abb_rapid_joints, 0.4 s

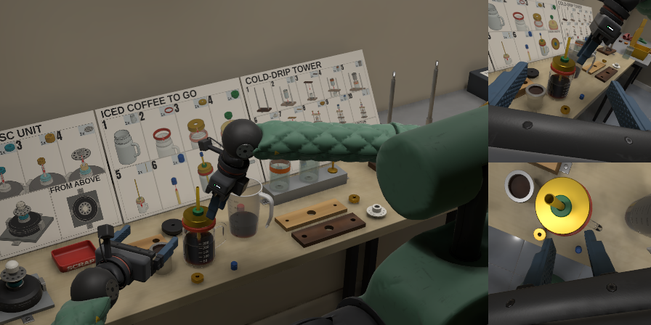R joints 80 32 -79 103 -109 82 36, 811 -9 958, 26 17 -95, 56 -83 0, 38. L joints 23 59 -28 126 -94 20 -21, 710 202 1012, 60 -80 -7, -80 -60 0, 100. Torso joints 632. Base. Camera -573 736 1979, 75 -44 -50, -51 -86 1
T_ROB_R: MoveAbsJ [79.5,32.3,-78.8,103.4,-108.7,82.3,35.8], vmax, fine, tool0;
T_ROB_R: g_MoveTo 37.6;
T_ROB_L: MoveAbsJ [23.0,58.6,-28.4,125.6,-93.8,19.6,-20.8], vmax, fine, tool0;
T_ROB_L: g_MoveTo 100.5;
Set_torso [632.1];
Set_base [0.0,0.0,0.0];

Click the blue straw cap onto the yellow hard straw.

T_ROB_R: MoveAbsJ [74.1,38.9,-80.7,113.4,-119.2,75.6,43.6], vmax, fine, tool0;
T_ROB_L: MoveAbsJ [22.9,58.5,-28.4,125.5,-93.4,19.6,-21.1], vmax, fine, tool0;
